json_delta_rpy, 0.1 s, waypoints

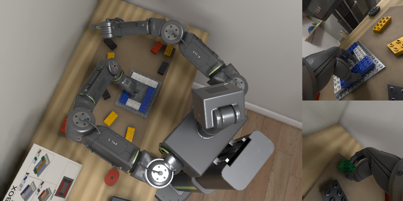R 662 -189 29, 0 0 -100, 34 -94 0, 27, tips 13 18 104, 20 57 105, 5 57 105, -9 35 47, -18 35 43. L 397 8 50, 0 -1 -100, 95 32 0, 32, tips 12 -14 104, 21 -59 105, -1 -58 104, -9 -36 47, -18 -35 43. Base. Camera 137 322 1346, 12 -27 -96, -73 -67 10

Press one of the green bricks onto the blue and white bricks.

{"right": {"position": {"x": 0.0, "y": -0.2, "z": -0.4}, "rotation": {"roll": 0.0, "pitch": 0.5, "yaw": 0.1}, "grip": 0.15, "thumb": {"thumb_x": 0.7, "thumb_y": 15.3, "thumb_z": -3.8}, "index": {"index_x": -1.5, "index_y": -7.1, "index_z": -0.9}, "middle": {"middle_x": 0.4, "middle_y": -7.2, "middle_z": -2.1}, "ring": {"ring_x": -0.2, "ring_y": -0.7, "ring_z": 0.3}, "little": {"little_x": 0.7, "little_y": -0.9, "little_z": 0.2}}, "left": {"position": {"x": 0.2, "y": 15.6, "z": 9.2}, "rotation": {"roll": 0.0, "pitch": 0.0, "yaw": 1.0}, "grip": 0.48, "thumb": {"thumb_x": 0.1, "thumb_y": 2.2, "thumb_z": 0.0}, "index": {"index_x": -0.6, "index_y": -5.2, "index_z": 0.0}, "middle": {"middle_x": 5.2, "middle_y": -6.4, "middle_z": 1.0}, "ring": {"ring_x": 0.1, "ring_y": 0.5, "ring_z": 5.8}, "little": {"little_x": 0.0, "little_y": 1.5, "little_z": 4.1}}, "base": {"forward": 0.0, "left": -0.1, "turn_left": 0.0}}
